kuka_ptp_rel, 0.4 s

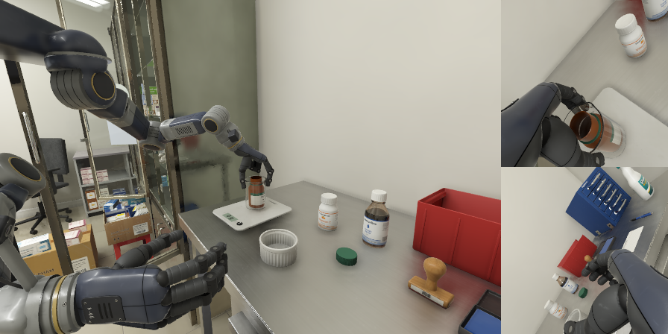R joints -94 49 133 106 61 -72 -19, 447 -9 157, 34 94 0, 94 -34 0, 70, tips 15 4 124, 21 89 125, 4 89 125, -12 90 121, -28 92 108. L joints 89 60 -89 107 35 -73 47, 451 422 107, 0 0 -100, -87 -49 0, 64, tips 15 -6 124, 23 -85 126, 6 -85 125, -10 -42 56, -22 -42 51. Torso joints 687. Camera 591 -276 344, -21 95 -25, 98 21 -3

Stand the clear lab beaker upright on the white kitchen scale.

R: GRIP(70.0)
L: PTP_REL {A1 0.36, A2 -1.01, A3 -0.99, A4 -0.56, A5 -1.17, A6 0.99, A7 -0.10}
L: GRIP(49.8)
L: SET_thumb({thumb_x -0.6, thumb_y 11.4, thumb_z -0.2})
L: SET_index({index_x 0.6, index_y -5.7, index_z 0.1})
L: SET_middle({middle_x 0.0, middle_y -7.0, middle_z 1.1})
